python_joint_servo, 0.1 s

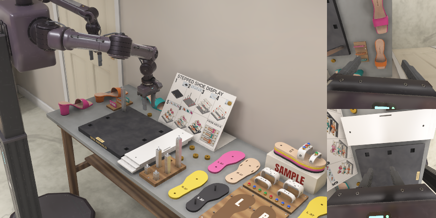R joints 86 48 -110 84 -66 -1 27, 512 -293 207, 0 0 -100, -99 -17 0, 44. L joints 105 48 -125 97 -65 7 137, 492 278 269, 0 0 -100, 0 100 0, 110. Torso joints 928. Base. Camera -384 -1735 1106, 50 73 -48, 83 -56 1
right.servo_j([1.494, 0.837, -1.915, 1.467, -1.159, -0.015, 0.469])
right.gripper.move(0.044)
left.servo_j([1.828, 0.846, -2.181, 1.692, -1.130, 0.115, 2.390])
left.gripper.move(0.110)
torso.move(0.928)
base.move(0.000, 0.000, 0.000)

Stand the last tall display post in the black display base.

right.servo_j([1.517, 0.930, -1.955, 1.437, -1.136, 0.021, 0.359])
left.servo_j([1.827, 0.845, -2.182, 1.690, -1.129, 0.114, 2.390])
